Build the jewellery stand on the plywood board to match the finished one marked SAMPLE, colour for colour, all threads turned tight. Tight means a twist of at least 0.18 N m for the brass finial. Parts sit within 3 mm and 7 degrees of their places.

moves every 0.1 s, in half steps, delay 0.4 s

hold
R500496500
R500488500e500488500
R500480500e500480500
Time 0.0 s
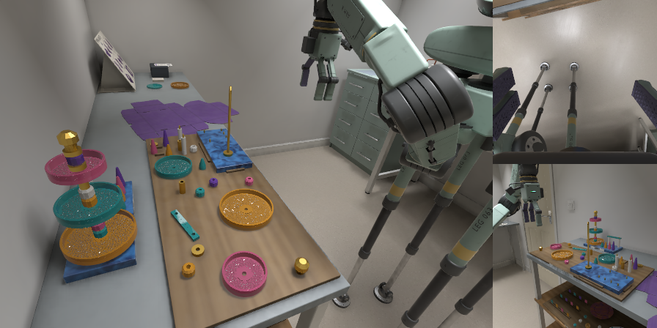C532 R549546421500600500482500598120e571527344

R500484500e500482500
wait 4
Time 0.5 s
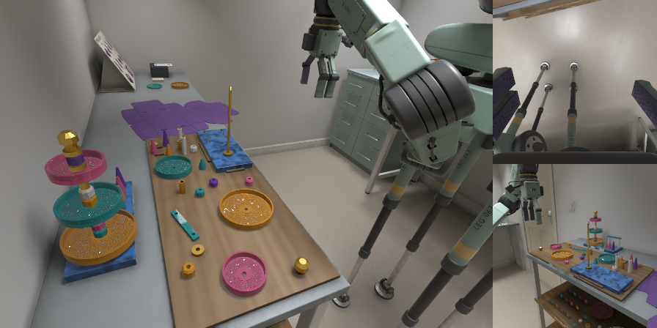C532 R549543421500600500482500598120e571525344

hold
B501497501
B503492503
B506485506
B508480509
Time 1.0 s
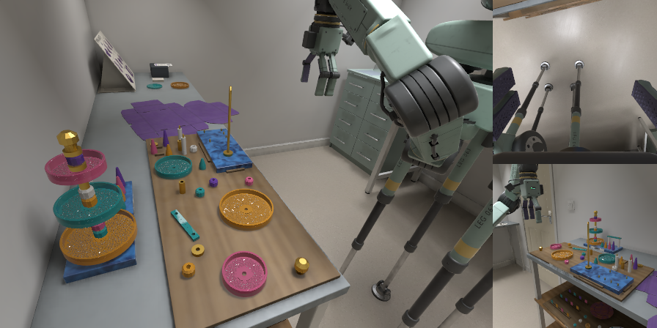C532 R549543421500600500482500598120e571524344

B510475511
B512470512
B514466514
B515463515
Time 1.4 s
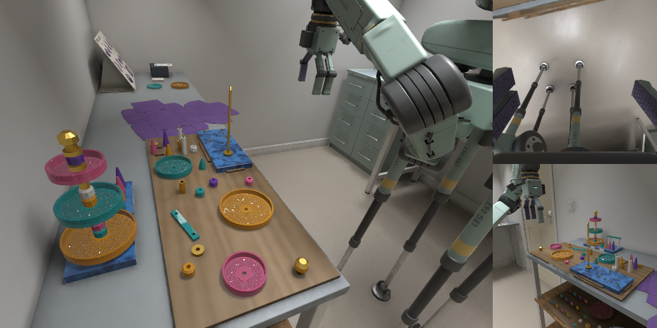C532 R547543423500600500481500598120e570524346

B517459517
B517457517
B518455518
B518455518
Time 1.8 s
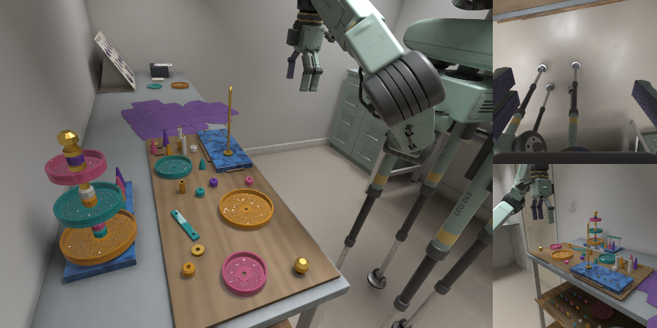C532 R539543429500600500478500597120e566524353

B519455519
B518457518
B517458518
B516461516
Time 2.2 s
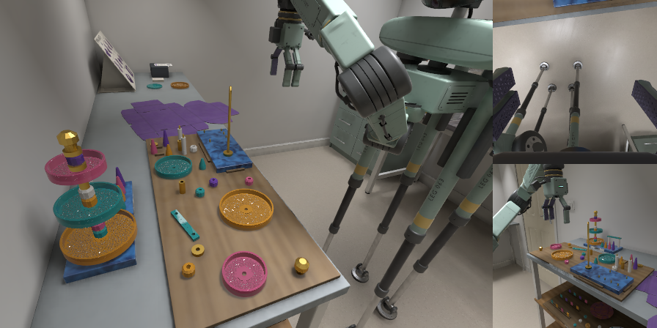C532 R527543438500600500473500596120e558524363

B515464515
B514467514
B511471512
B509477509
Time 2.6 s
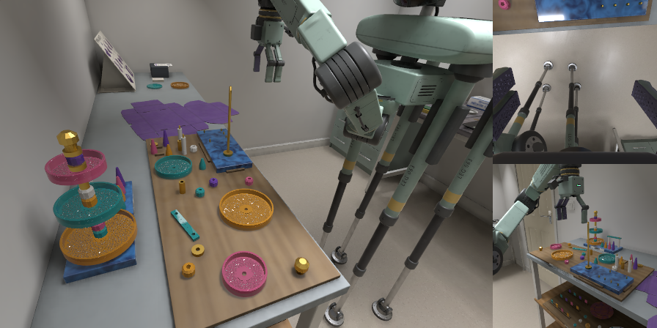C532 R515543446500600500468500595120e550524372

B507483507
B505488505
B502494503
hold
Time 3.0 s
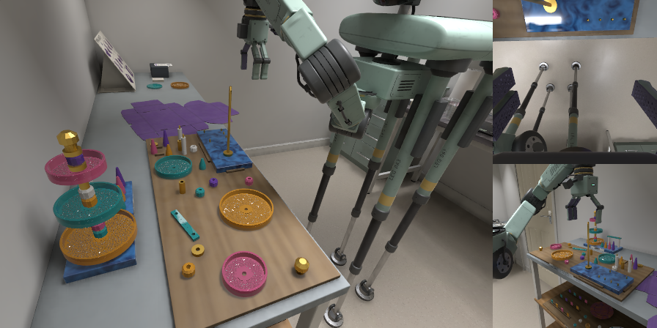C532 R506543451500600500465500593120e544524380

hold
hold
hold
hold
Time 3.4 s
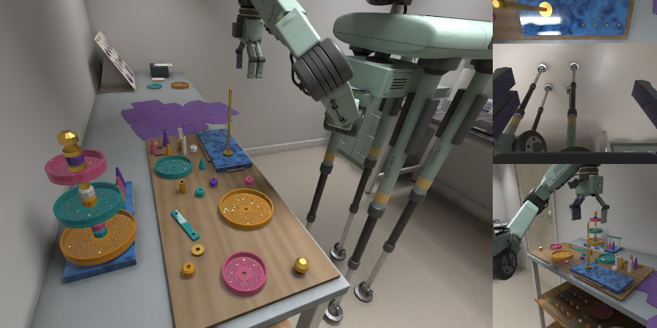C532 R504543453500600500463500593120e541524382

hold
R490504498500500500460
R477508500500500500460
R458522499500500500460
R439538499500500500460
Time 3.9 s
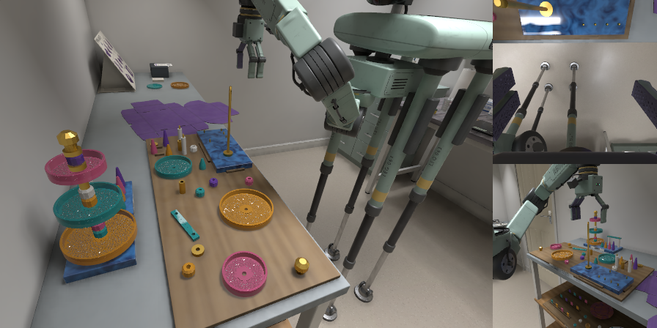C532 R504543453500600500463500593120e541524382

R422552497500502500460
R411558497500504500460
R409562498499508502460
R409562498499514502460
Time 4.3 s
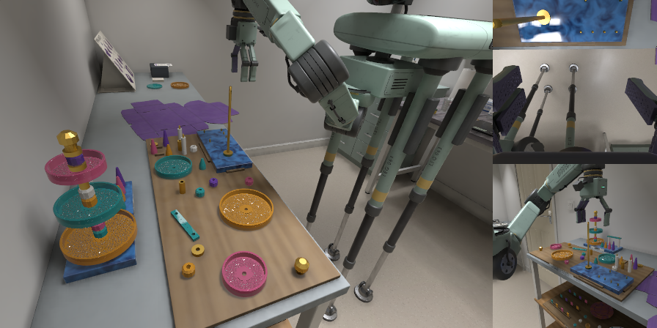C532 R498546453500600500463500593105e539525383

R409564498501518503460
R410566497501518503468
R410568497499514502500e473516522
R411566497499510502500e478502526
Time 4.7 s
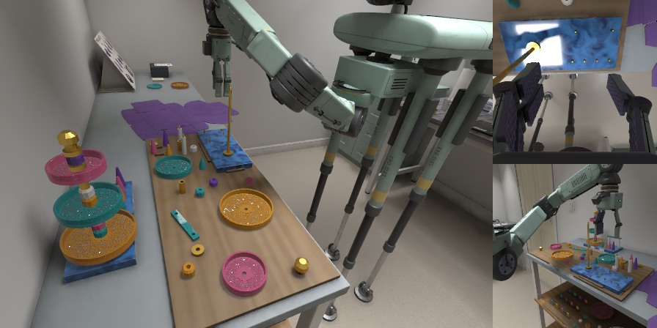C532 R480558452501600500467501594069e531532386

R418560497e475508527
R429554497
R449542498
R468528499
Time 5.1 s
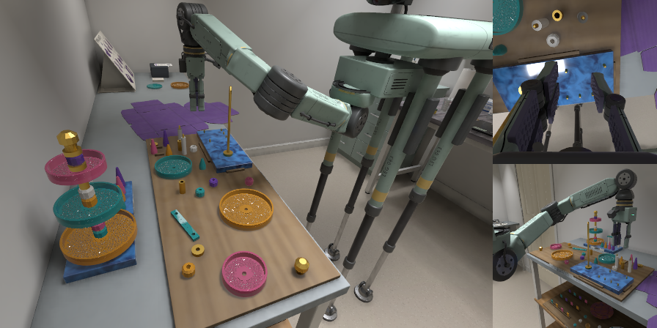C532 R462571451501600500478500597033e522539390

R485512501
hold
hold
hold
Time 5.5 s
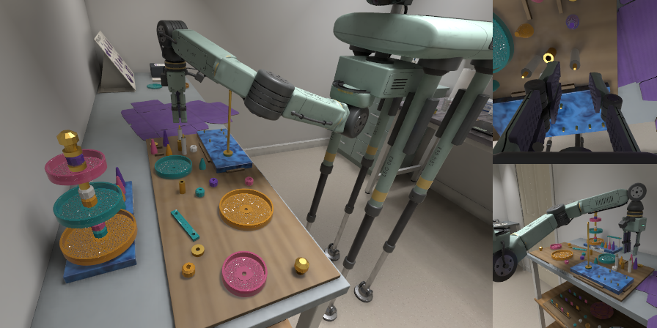C532 R449581451501600500479500598032e517542396

hold
Re504488500
Re512470502
Re518456504
Re519454507
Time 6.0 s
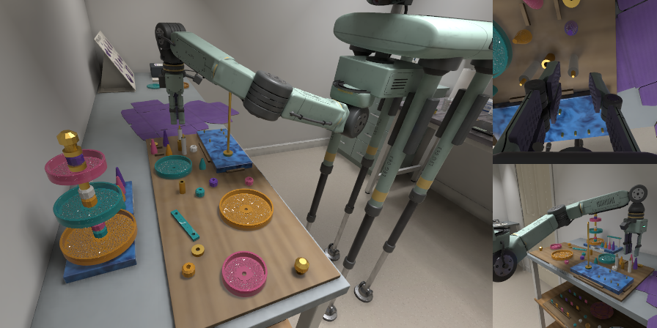C532 R448582451500600500479500598032e516543396

hold
Re505484504
hold
hold
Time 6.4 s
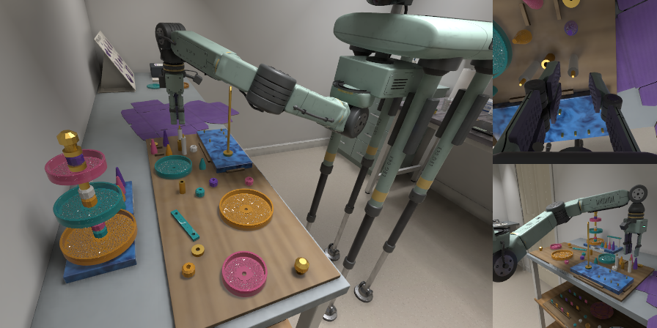C532 R448582451500600500479500598032e518538397

hold
R500512500
R503524499
R505542498
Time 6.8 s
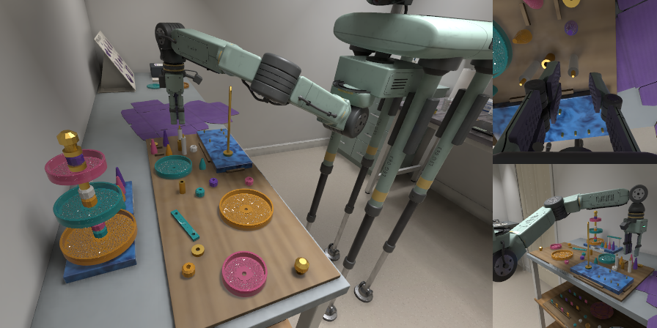C532 R448582451500600500479500598032e520533398

R505552498
R503552499
R500544500
R500530500
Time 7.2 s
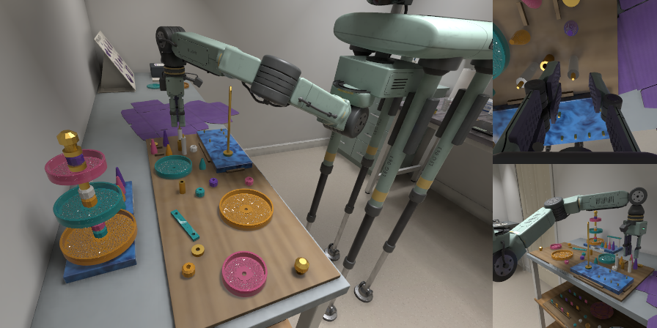C532 R448585451500600500479500598032e519534397

R500520500
R500508500
hold
hold
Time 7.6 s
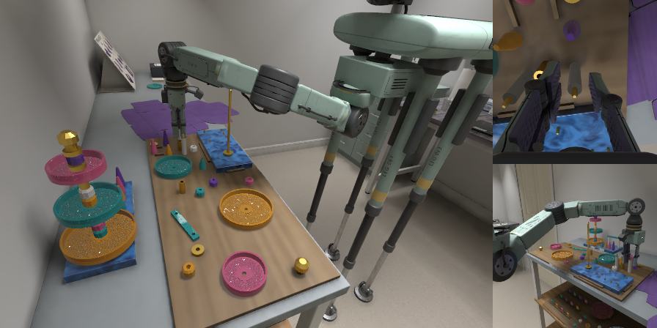C532 R449595451500600500479500598032e519539395

hold
hold
R500500500500500500468
hold
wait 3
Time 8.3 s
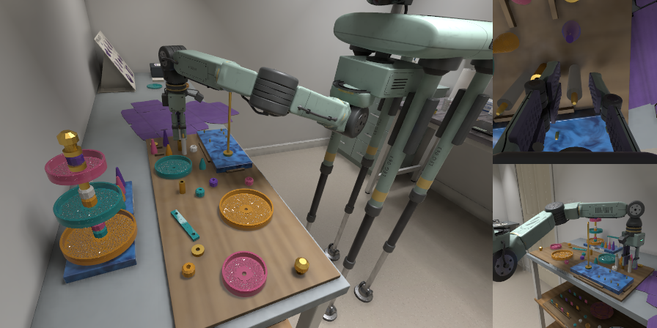C532 R449597451500600500479500598032e519540394

hold
hold
hold
R500492500
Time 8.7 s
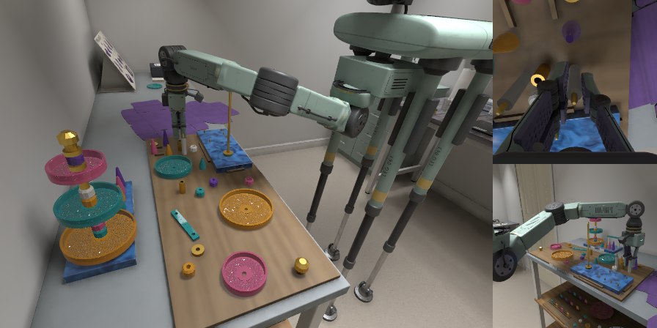C532 R449597451500600500479500598013e519540394

R500478500
R505460504500498500500
R514448514500492500500
R530448528500480500500e506488502
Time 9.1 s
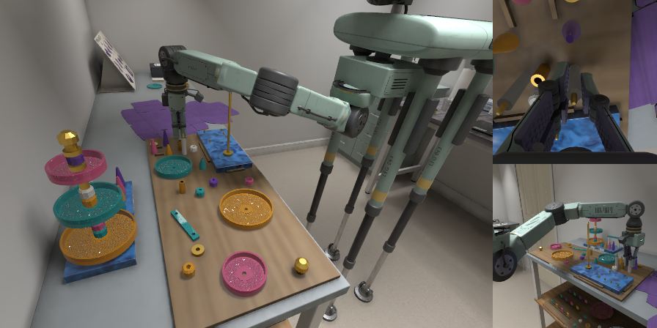C532 R449597451500600500479500598012e519540394

R550464544500470500500e504492500
R564480558500464500500e507490498
R570494564500462500500e497502501
R560504556501470498500e494512500
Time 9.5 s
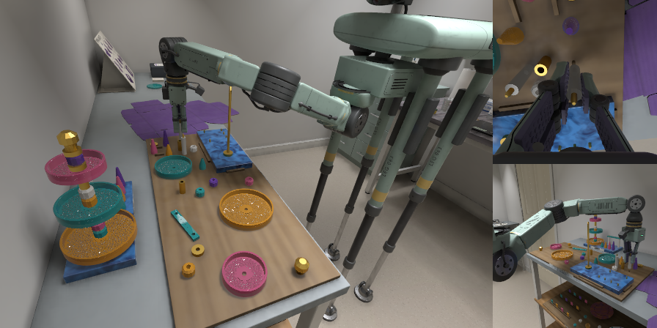C532 R450590452500600500477500597012e520536395

R542512537501482498500
R524512522
R511506510
hold
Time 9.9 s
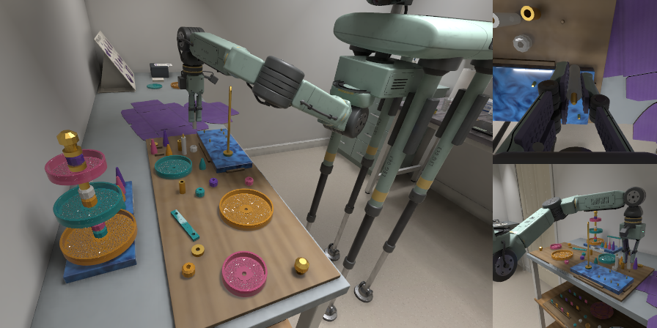C532 R462584463499600500455500589012e521535395

hold
R500500500500498500500
hold
hold
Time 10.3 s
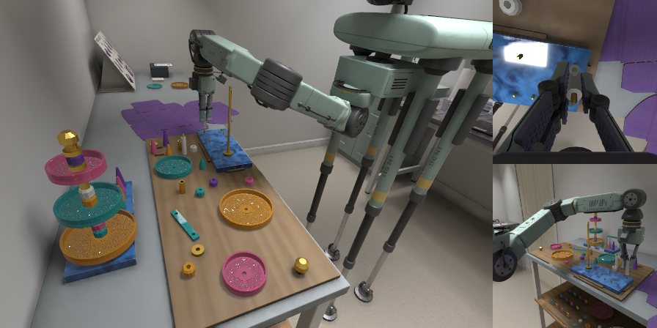C532 R468586468499600500448500585012e520536395

hold
R498504499
R498508499501502498500
R498510499
R500512500500500500500
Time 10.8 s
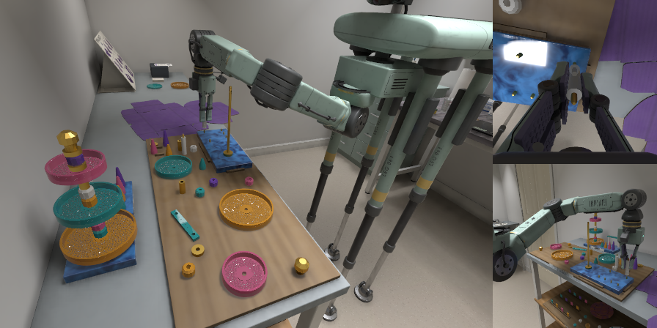C532 R468586468500600500447500585012e520536395

R500512500
R500512500
R500512500
R500512500
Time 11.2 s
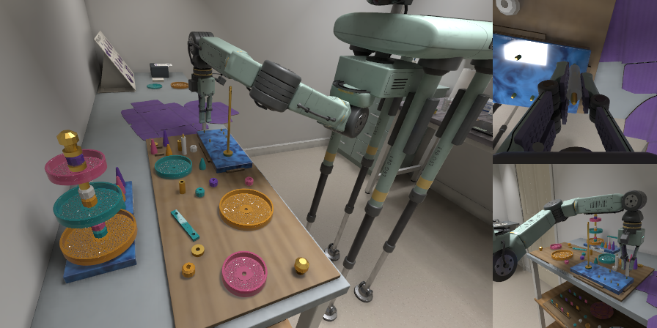C532 R467588468500600500448500585012e520537395

R500512500
hold
R500504500
hold
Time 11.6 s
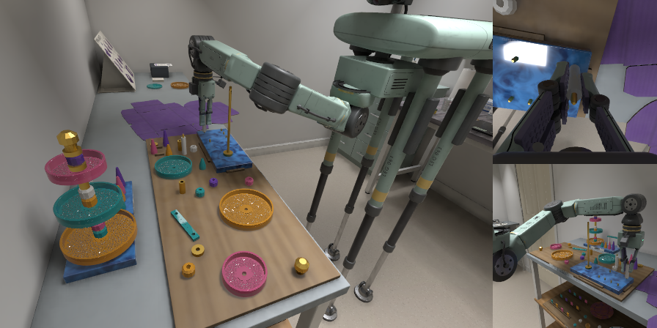C532 R468591468500600500447500585012e519538395

hold
R500502500500500500520
hold
hold
hold
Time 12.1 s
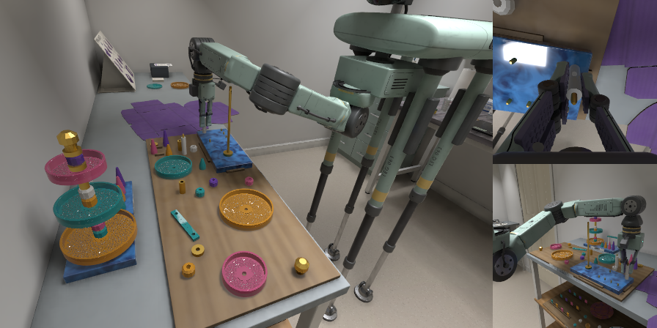C532 R468592468500600500447500585012e519539395

hold
hold
R498494499
R497482497500502500500
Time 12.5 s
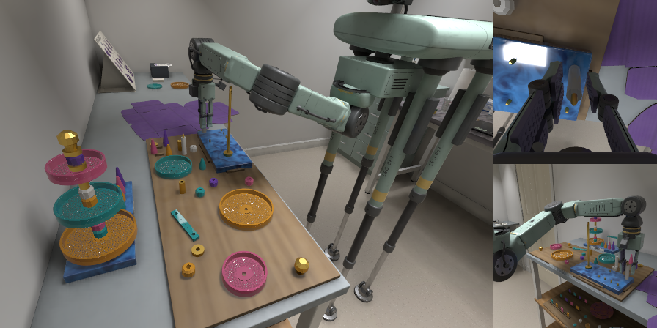C532 R468592468500600500447500585031e519539394

R492466493500508500500
R483450483500520500500
R472442473500530500500
R468444467500538500500
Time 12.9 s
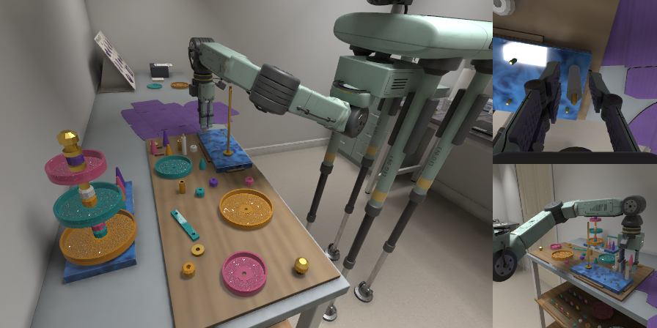C532 R467591468500600500447500585032e519539394

R467452462500540500500
R470462459500540500500
R475474452498540499500
R481490446500542500500
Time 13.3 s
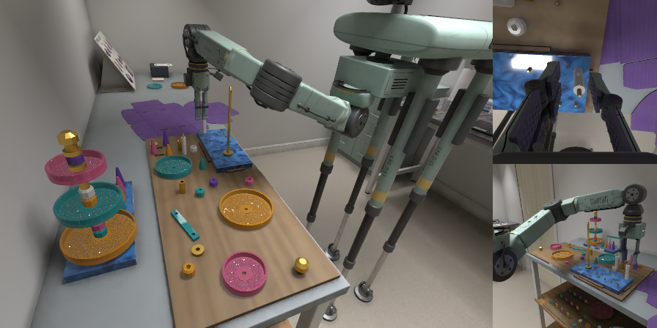C532 R463581464500600500461500592032e520537395

R489506443500540500500
R494516436499540502500
R496522437499540502500
R494528434500538500500
